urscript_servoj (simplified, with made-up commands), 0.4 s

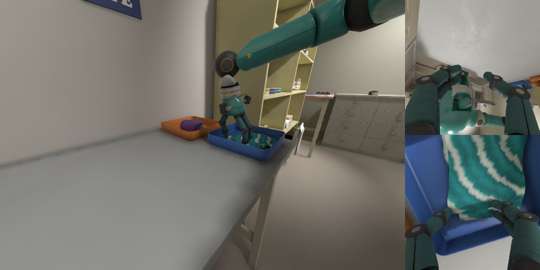R joints 62 97 -57 110 -95 80 45, 398 -472 29, -9 -19 -98, -97 22 4, 74, tips 0 -47 146, 12 41 146, -12 47 147. L joints 112 50 -90 35 -47 115 -38, 557 248 199, -49 -35 -80, 61 -80 -2, 40, tips 0 29 145, 12 -28 147, -12 -29 147. Torso joints 428. Base. Head -46 20. Camera 167 -67 203, 65 -68 -34, -72 -70 0
right: servoj([1.0761, 1.6945, -1.0001, 1.9139, -1.6576, 1.3948, 0.7848])
right: rq_move(105)
right: set_thumb([0.000, -0.047, 0.146])
right: set_index([0.012, 0.041, 0.146])
right: set_middle([-0.012, 0.047, 0.147])
left: servoj([1.9484, 0.8665, -1.5687, 0.6023, -0.8149, 2.0121, -0.6617])
left: rq_move(174)
left: set_thumb([0.000, 0.029, 0.145])
left: set_index([0.012, -0.028, 0.147])
left: set_middle([-0.012, -0.029, 0.147])
set_torso([0.428])
set_base([0.000, 0.000, 0.0000])
set_head([-0.8015, 0.3483])

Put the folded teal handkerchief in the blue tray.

right: servoj([1.1310, 1.6851, -0.9654, 1.8729, -1.6208, 1.4765, 0.7596])
right: rq_move(109)
right: set_thumb([0.000, -0.046, 0.146])
right: set_index([0.012, 0.043, 0.146])
right: set_middle([-0.012, 0.045, 0.147])
left: servoj([1.9475, 0.8660, -1.5689, 0.6019, -0.8150, 2.0120, -0.6621])
left: set_middle([-0.012, -0.028, 0.147])
